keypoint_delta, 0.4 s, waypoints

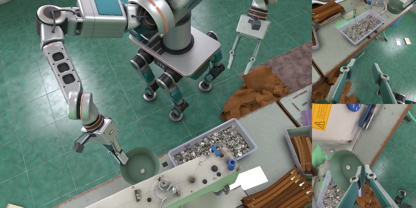R -222 948 361, 30 91 -30, -85 39 34, 4. L 213 881 677, -30 79 -53, -87 0 49, 49. Camera 1063, -9 85 52, 99 11 0

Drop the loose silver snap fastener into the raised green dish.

R463564473490502495499498494 L500500500
